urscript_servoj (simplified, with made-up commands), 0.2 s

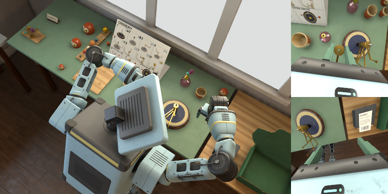R joints -2 133 31 106 127 -79 33, 447 -339 301, -1 0 -100, 0 -100 0, 110. L joints 129 20 -97 112 -104 81 86, 487 22 217, 45 -6 -89, -14 -99 -1, 31. Torso joints 435. Base. Camera -224 -368 1635, 40 25 -88, 57 -82 2
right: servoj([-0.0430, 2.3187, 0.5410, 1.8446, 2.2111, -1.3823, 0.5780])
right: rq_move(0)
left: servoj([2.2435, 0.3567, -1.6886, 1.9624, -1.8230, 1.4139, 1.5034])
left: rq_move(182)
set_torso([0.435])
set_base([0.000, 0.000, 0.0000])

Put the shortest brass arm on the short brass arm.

right: servoj([-0.0421, 2.3175, 0.5410, 1.8453, 2.2113, -1.3824, 0.5780])
left: servoj([2.2273, 0.2364, -1.6692, 1.8533, -1.8124, 1.3517, 1.3542])
left: rq_move(254)
